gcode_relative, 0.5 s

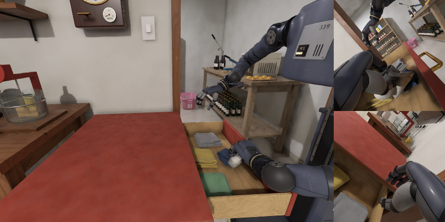R 404 -251 883, 34 4 -94, 93 13 34, 39, tips 15 20 124, 21 74 125, 4 74 125, -13 75 122, -27 77 109. L 322 41 768, 0 -62 -79, 0 79 -62, 6, tips 19 -35 125, 20 -57 127, 4 -55 126, -12 -48 121, -28 -50 110. Base. Camera 625 548 1161, -1 -94 -35, -100 2 -3

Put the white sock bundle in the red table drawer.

T1 G91 G1 X0.0 Y0.0 Z0.0 A0.0 B0.0 C0.0 S40.0
T2 G91 G1 X-0.1 Y14.0 Z-17.7 A4.8 B0.1 C0.1 S0.0
